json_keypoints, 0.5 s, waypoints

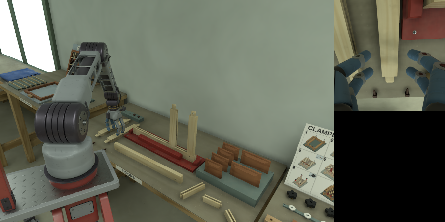R 743 -301 57, 0 0 -100, -92 -39 0, 64, tips 19 -40 147, 18 40 146, -18 40 146, -18 -39 147. Base. Camera -582 21 872, 79 -41 -45, -45 -89 1
{"arm": {"points": [743.2, -301.1, 177.3, 781.3, -284.8, 57.2, 704.4, -317.5, 57.5], "thumb": [18.7, -39.6, 146.6], "index": [18.4, 39.9, 146.3], "middle": [-18.4, 40.0, 146.5], "ring": [-18.4, -39.5, 146.8]}, "base": [0.0, 0.0, 0.000]}

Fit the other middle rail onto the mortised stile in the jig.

{"arm": {"points": [743.0, -301.6, 138.4, 773.3, -288.8, 18.3, 712.1, -314.8, 18.6], "thumb": [18.7, -30.4, 146.6], "index": [18.4, 31.1, 146.4], "middle": [-18.4, 31.1, 146.5], "ring": [-18.4, -30.7, 146.9]}, "base": [0.1, 0.1, 0.000]}
